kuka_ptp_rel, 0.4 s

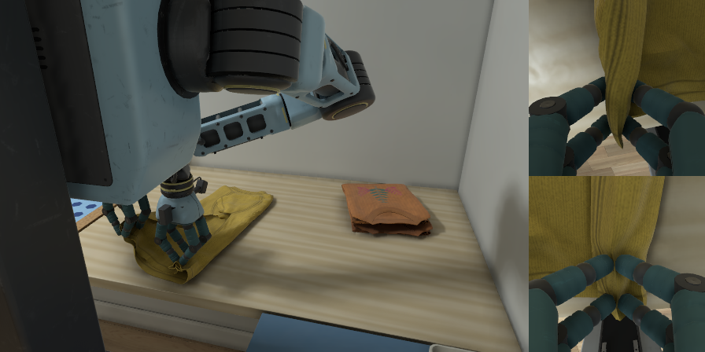R joints 74 20 -116 124 -121 74 28, 241 -26 42, 0 0 -100, -11 -99 0, 0, tips 19 -10 128, 19 6 128, -19 8 129, -19 -8 129. L joints 88 38 -123 135 -117 68 -2, 264 110 73, 0 0 -100, -27 -96 0, 0, tips 19 8 132, 19 -8 132, -19 -8 133, -19 8 133. Torso joints 756. Base. Camera -328 -364 465, 89 27 -38, 28 -96 -2

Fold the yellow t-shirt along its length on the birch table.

R: PTP_REL {A1 -0.24, A2 -1.14, A3 0.67, A4 -0.86, A5 0.61, A6 0.44, A7 0.54}
L: PTP_REL {A1 -0.03, A2 0.87, A3 -0.26, A4 0.36, A5 -0.70, A6 -0.67, A7 -0.27}
